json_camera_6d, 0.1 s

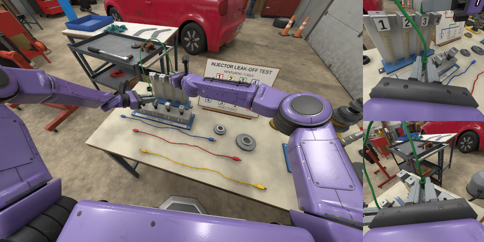R -44 -245 654, -44 -49 75, 89 -37 28, 14. L -160 -122 665, 78 -19 60, 54 67 -50, 14. Base. Camera 586, 0 -61 -79
{"right": {"position": [-0.044, -0.245, 0.654], "rotation": [-0.135, -0.789, -0.599, 0.887, -0.366, 0.282], "gripper": 0.014}, "left": {"position": [-0.160, -0.122, 0.665], "rotation": [0.306, -0.719, -0.624, 0.545, 0.670, -0.505], "gripper": 0.014}, "base": [0.000, 0.000, 0.000]}

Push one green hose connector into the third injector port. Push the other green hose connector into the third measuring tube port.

{"right": {"position": [-0.045, -0.240, 0.662], "rotation": [-0.147, -0.807, -0.571, 0.885, -0.366, 0.288], "gripper": 0.000}, "left": {"position": [-0.160, -0.116, 0.673], "rotation": [0.326, -0.732, -0.598, 0.540, 0.663, -0.518], "gripper": 0.000}, "base": [0.000, 0.000, 0.000]}
